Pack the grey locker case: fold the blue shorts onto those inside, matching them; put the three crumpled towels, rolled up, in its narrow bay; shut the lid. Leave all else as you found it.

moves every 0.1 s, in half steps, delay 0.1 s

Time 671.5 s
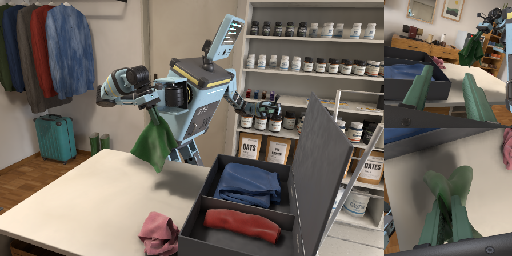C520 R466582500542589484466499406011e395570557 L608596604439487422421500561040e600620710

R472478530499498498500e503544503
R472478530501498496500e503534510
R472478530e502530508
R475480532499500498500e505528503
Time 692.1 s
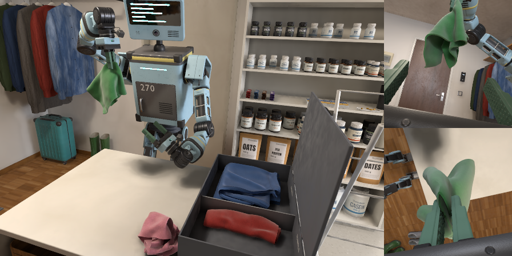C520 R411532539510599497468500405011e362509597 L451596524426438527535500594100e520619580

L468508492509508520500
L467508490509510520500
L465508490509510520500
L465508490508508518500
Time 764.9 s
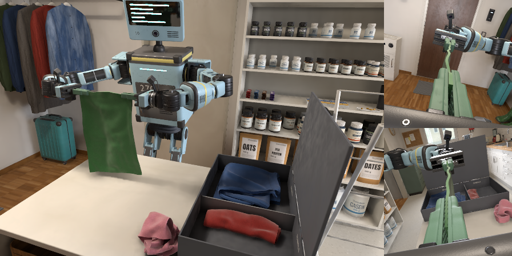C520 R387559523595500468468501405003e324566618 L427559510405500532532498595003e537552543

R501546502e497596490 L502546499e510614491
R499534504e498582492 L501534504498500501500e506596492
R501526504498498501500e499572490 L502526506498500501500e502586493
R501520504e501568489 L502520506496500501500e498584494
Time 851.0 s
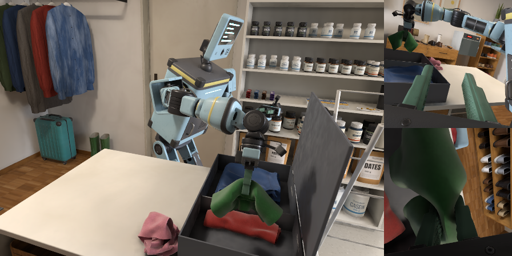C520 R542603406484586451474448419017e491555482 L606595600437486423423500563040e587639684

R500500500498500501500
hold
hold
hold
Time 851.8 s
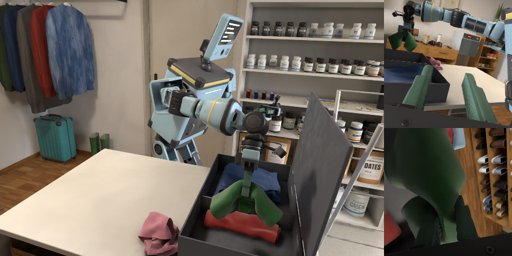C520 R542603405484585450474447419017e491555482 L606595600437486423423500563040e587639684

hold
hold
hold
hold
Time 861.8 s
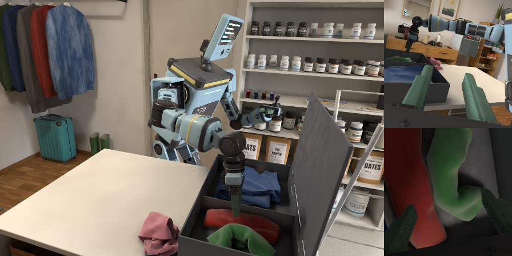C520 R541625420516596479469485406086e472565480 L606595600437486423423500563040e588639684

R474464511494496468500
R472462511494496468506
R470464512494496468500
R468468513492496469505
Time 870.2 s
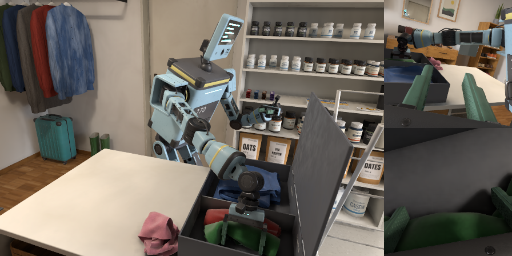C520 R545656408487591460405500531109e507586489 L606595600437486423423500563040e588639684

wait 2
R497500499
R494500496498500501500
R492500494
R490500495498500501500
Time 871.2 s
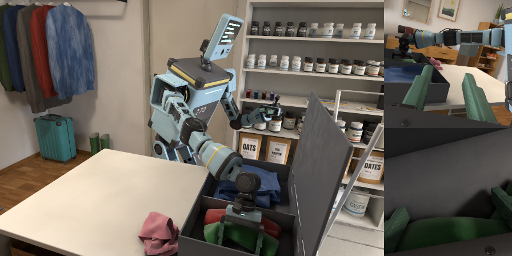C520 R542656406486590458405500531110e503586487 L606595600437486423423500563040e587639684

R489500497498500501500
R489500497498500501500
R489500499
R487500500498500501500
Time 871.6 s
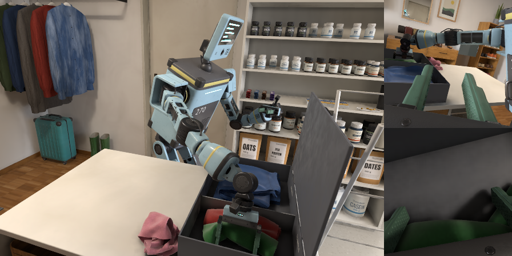C520 R540656405486589456405500531110e499586486 L606595600437486423423500563040e588639684

R489500499
R490500501
R490500503
R489500506
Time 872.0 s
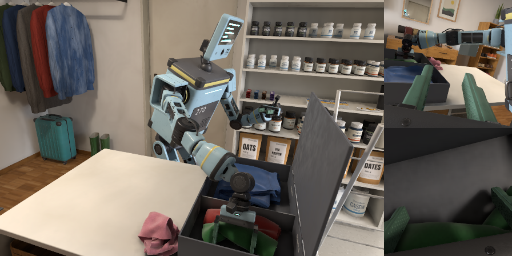C520 R538656406486588456405500531110e495585484 L606595600437486423423500563040e588639684

R489500506502500499500
R490500508
R492500507502500499500
R492500509504500499500e487490494
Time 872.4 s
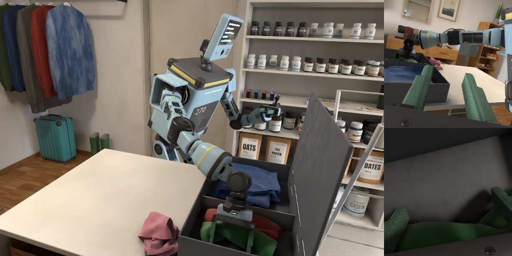C520 R535656407486589456405500531110e491584483 L606595600437486423423500563040e587639684

R493500511
R493500511504500499500
R495500510504500499500
R497500511504500499500
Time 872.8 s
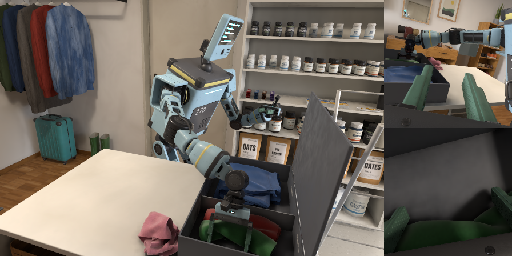C520 R534656409487590459405500531110e487583482 L606595600437486423423500563040e588639684

R500500513504500499500
R501500510504500499500
R500500506
hold
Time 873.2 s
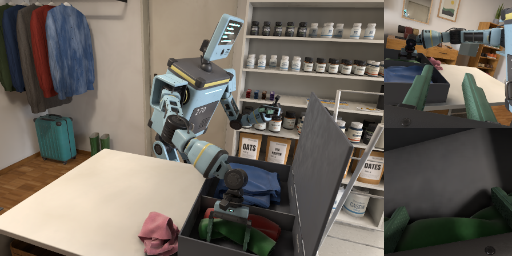C520 R534656411487591461405500531110e485582482 L606595600437486423423500563040e588639684

hold
R499498496
R493490479496500501500
R489482466492502502500
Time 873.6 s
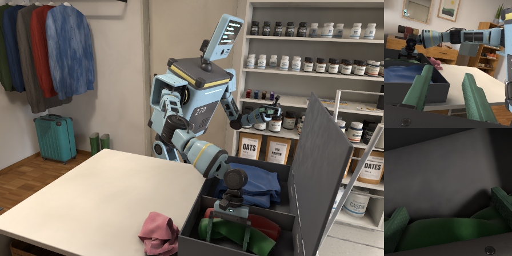C520 R533655411487591461405500531110e485582482 L606595600437486423423500563040e588639684

R491474473
R497466490496500501500
R499458498
R500454500
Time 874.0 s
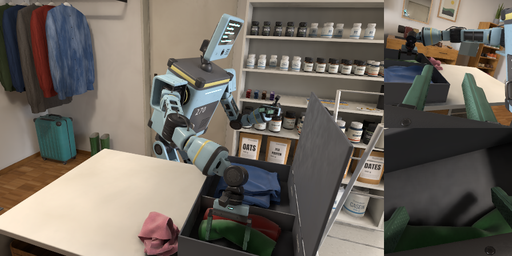C520 R532649406486589457405500531110e485580481 L606595600437486423423500563040e588639684

R499448498
R500446500
R501444502502500499500
R499444504504500499500
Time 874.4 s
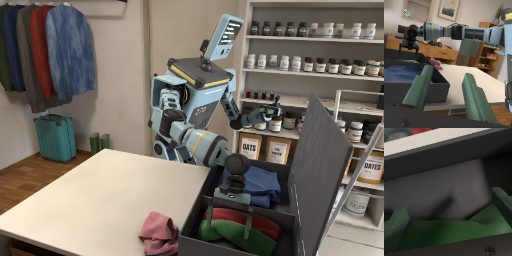C520 R532638406486589457405500531110e482575481 L606595600437486423423500563040e588639684

R499442509506500498500
R496442514508500498500
R495446516510500497500
R493456517508498498500
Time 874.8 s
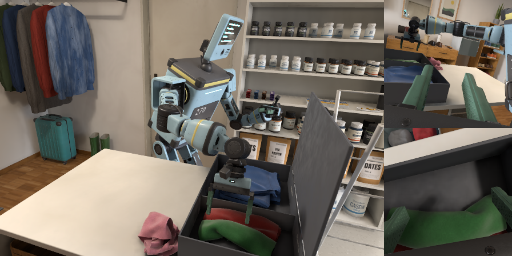C520 R531625408488591461405500531110e479570480 L606595600437486423423500563040e588639684

R494470515501490497500
R496478512495480497500
R497484509491474499500
R497484509491472497500
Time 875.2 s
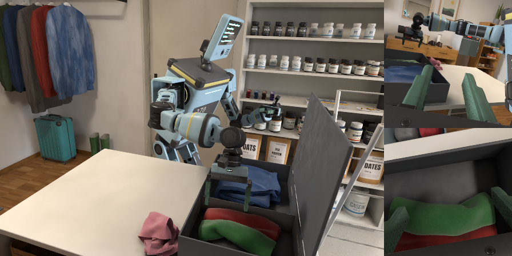C520 R530618412493591460402502521110e472567480 L606595600437486423423500563040e588639684

R497486509491472497500
R495486510491472497500
R495486510491472497500
R495484510491472497500
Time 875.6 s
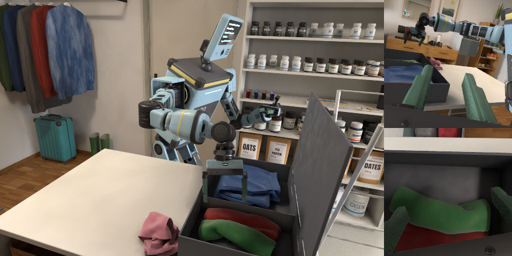C520 R529615414505588453400505499110e462567481 L606595600437486423423500563040e588639684

R497486509489472497500
R497486511489470497500
R496488512491470497500
R493490511491472497500
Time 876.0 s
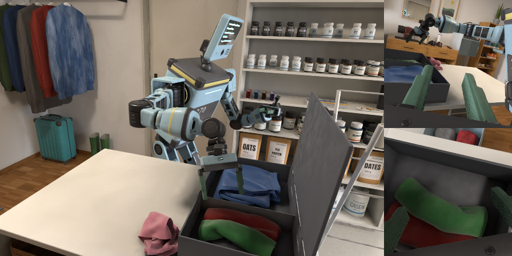C520 R528612416518584448403506477110e452567483 L606595600437486423423500563040e588639684

R495490510491472497500
R496490512491472497500
R496492512491472497500
R496492512491472497500
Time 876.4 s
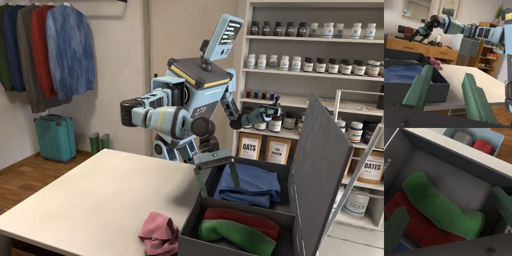C520 R527610418531579447410506456110e443567486 L606595600437486423423500563040e588639684

R495492510491472497500
R495492510491474497500
R495492510491474497500
R493494511491474497500
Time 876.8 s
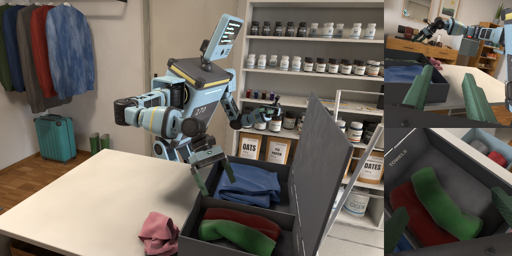C520 R526608421543574449421503438110e436567489 L606595600437486423423500563040e588639684

R493496511491476497500
R495496510493476498500
R495496510493476498500
R492496509491478497500
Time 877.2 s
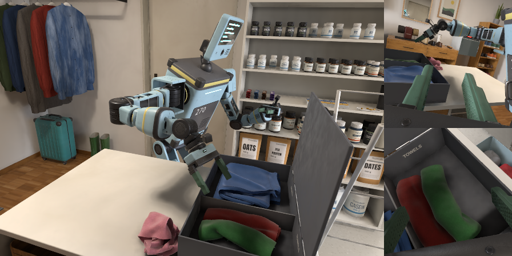C520 R525607423554570454435500424110e431567492 L606595600437486423423500563040e588639684

R492496509492478496500
R492496509493478498500
R494498508493478498500
R494498508493478498500
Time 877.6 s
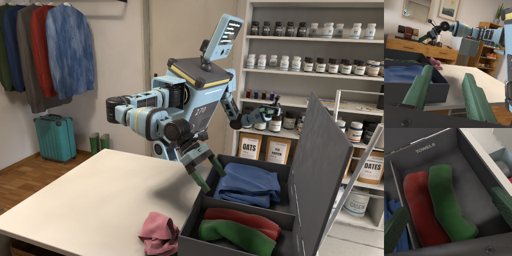C520 R523606425563566459448496415110e427567494 L606595600437486423423500563040e588639684

R492500507493480498500
R492498507493480498500
R492498509493480498500
R494498506493480498500
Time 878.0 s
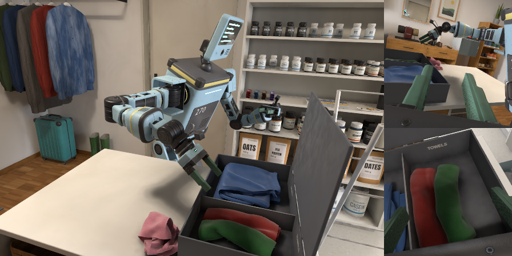C520 R522605427570563466462492408110e424567496 L606595600437486423423500563040e588639684

R497500503496488499500
hold
hold
hold
R482504502
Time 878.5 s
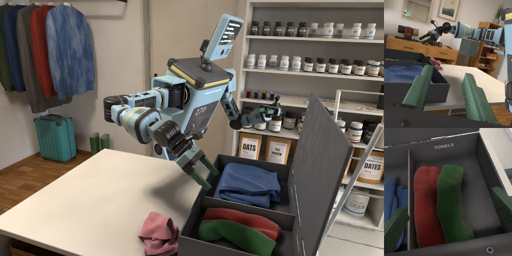C520 R521605427573562469469490406110e423567497 L606595600437486423423500563040e588639684

R465508501503500501500e481506513
R456510500503500503500e480508515
R454510502504500505500e480504515
R454508500504500505500e480500515
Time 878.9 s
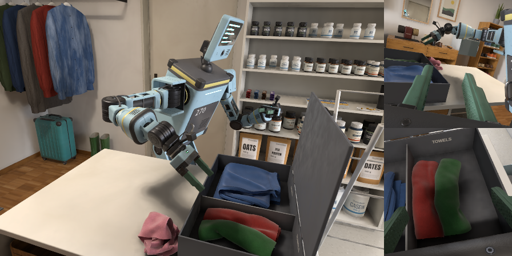C520 R515607427572563470469491405110e420568499 L606596600437486423423500563040e588640684

R452512501504500505500e480502517
R450514502505500503500
R446514501505500503500
R443514500504500505500
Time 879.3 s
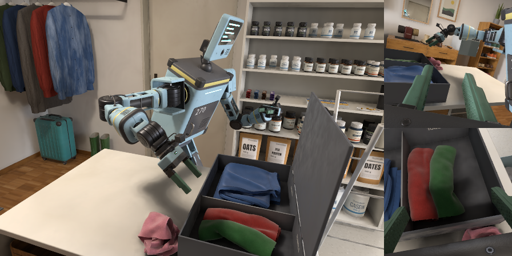C520 R504609428570566472469493405110e416569503 L606596600437486423423500563040e588639684

R444514502504502505500
R444514502506502504500
R441514500506500504497
R441514500504500505500
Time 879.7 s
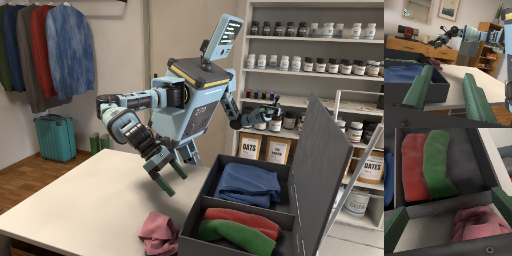C520 R492612428568569474468495405110e412569507 L606595600437486423423500563040e588639684

R446512501504500505500e485508518
R467506502503500503500
hold
R500504500
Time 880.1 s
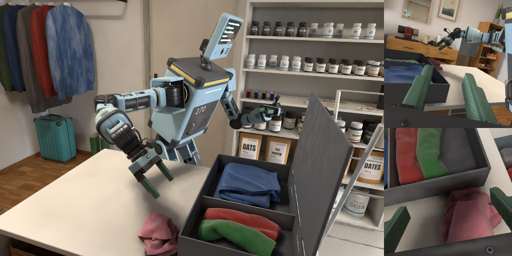C520 R481614428566571475469496405107e409570511 L606595600437486423423500563040e587638684

hold
hold
hold
R477506501501500504500
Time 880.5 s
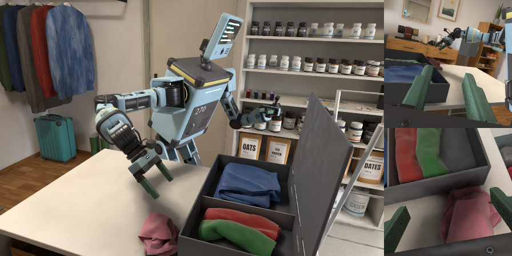C520 R481614428565572476469497405107e409570511 L606595600437486423423500563040e587638684

R456510500504502505500
R448512500506502504500
R450512502
R452510501503500503500
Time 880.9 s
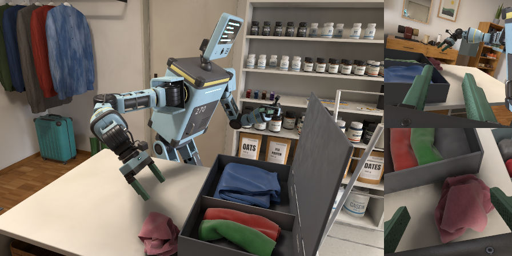C520 R472616428563574477468498405107e408569512 L606595600437486423423500563040e587638684

R454510500504500505500
R456510502504500505500
R463508502503500503500
R477504501
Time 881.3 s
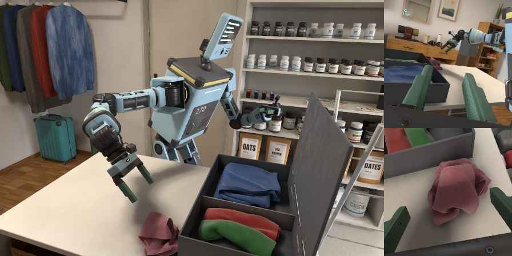C520 R462619428561576479468499405107e406569514 L606595600437486423423500563040e587638684

R492502501
hold
hold
R512510492502502508497
R523518486505502515500
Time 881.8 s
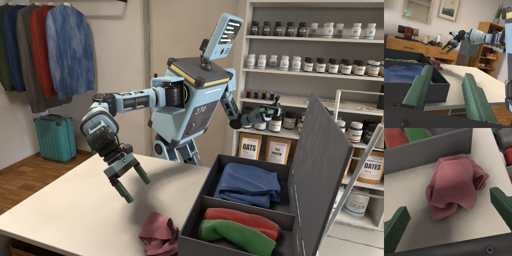C520 R460619429561577479468500405107e406569515 L606595600437486423423500563040e587638684

R530520482508502518496e530496463
R528522482508502518496
R526526483507502521500
R524530484507502523500
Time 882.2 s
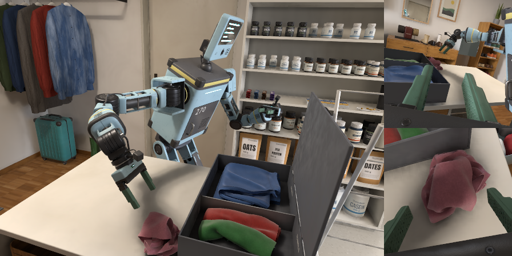C520 R466624425550585483467501406100e412568508 L606596600437486423423500563040e587639684

R525534486507502523500
R523536486507504523496
R520536489506502519500
R516538492504502513500
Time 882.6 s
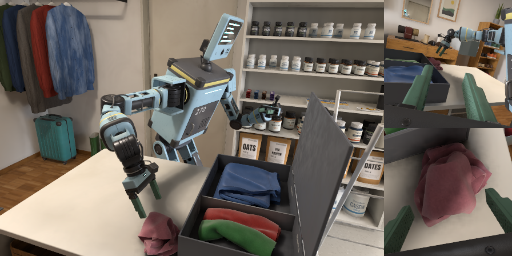C520 R471631422535593487465501406096e420568499 L606595600437486423423500563040e587639684

R515540493502502508500
R515538493
R515538495
R511538496
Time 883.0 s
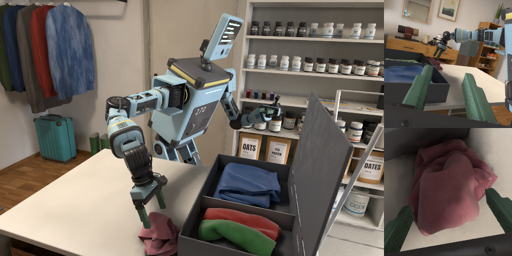C520 R475639420529595489464501407096e426569495 L606595600437486423423500563040e587639684

R508538498
R505534496
R503520497
R502506499
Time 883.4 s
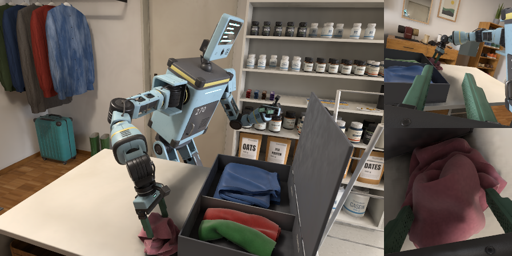C520 R477648420529595489464500407096e430570492 L606595600437486423423500563040e587639684

hold
R498500501500500500474
R500500500
hold
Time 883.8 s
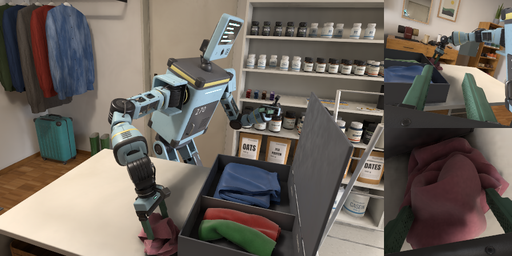C520 R477648420529595489464500407092e430570492 L606595600437486423423500563040e587639684

hold
hold
hold
R500500500500500500490
R500500500500500500490
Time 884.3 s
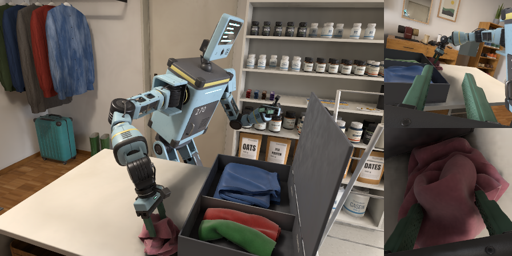C520 R477648420529595489464500407069e430570492 L606595600437486423423500563040e587639684

R500502500500500500490
R500502500500500500490
R500500500500500500494
hold
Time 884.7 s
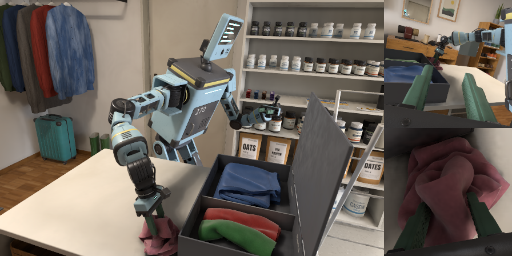C520 R477649420529595489464500407047e430570492 L606595600437486423423500563040e587639684

R500500500500500500497
hold
R500500500500500500490
R500500500500500500490
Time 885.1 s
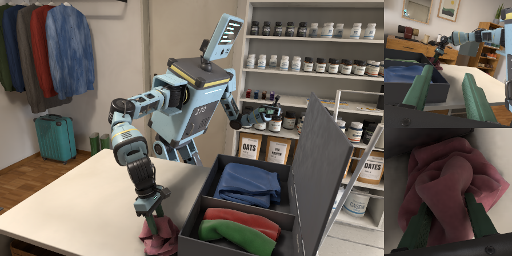C520 R477649420529595489464500407037e430570492 L606595600437486423423500563040e587639684

R500500500500500500490
R500502500500500500490
hold
R500500500500500500497
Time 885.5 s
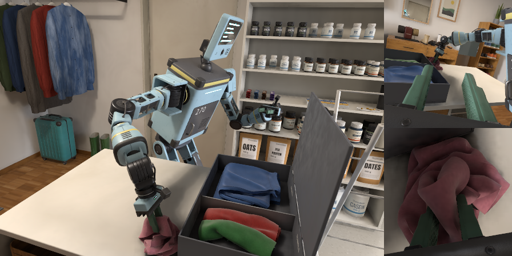C520 R477649420529595489464500407024e430570492 L606595600437486423423500563040e587639684

hold
hold
R500500500500500500490
R500500500500500500490
